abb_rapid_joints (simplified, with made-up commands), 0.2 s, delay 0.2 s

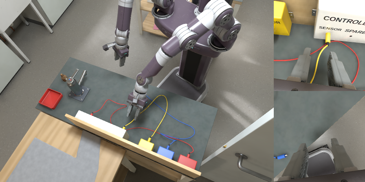R joints 2 15 32 112 144 -7 49, 431 -219 154, 26 -8 -96, -27 -96 1, 45. L joints -22 32 67 37 101 -22 104, 626 54 109, 67 13 -73, 21 -98 1, 34. Torso joints 803. Base. Camera 828 395 1163, -28 -36 -89, -66 75 -9
T_ROB_R: MoveAbsJ [2.1,15.3,32.3,111.7,143.9,-6.9,48.6], v10, fine, tool0;
T_ROB_R: g_MoveTo 45.3;
T_ROB_L: MoveAbsJ [-21.6,32.4,67.4,37.5,101.0,-22.2,104.4], v10, fine, tool0;
T_ROB_L: g_MoveTo 34.2;
Set_torso [803.4];
Set_base [0.0,0.0,0.0];

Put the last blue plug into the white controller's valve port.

T_ROB_R: MoveAbsJ [-9.9,3.4,60.7,90.0,133.0,-18.3,87.5], v600, fine, tool0;
T_ROB_L: MoveAbsJ [-11.0,7.2,77.5,58.6,96.2,-8.5,95.9], v600, fine, tool0;
Set_base [-0.2,0.0,0.0];
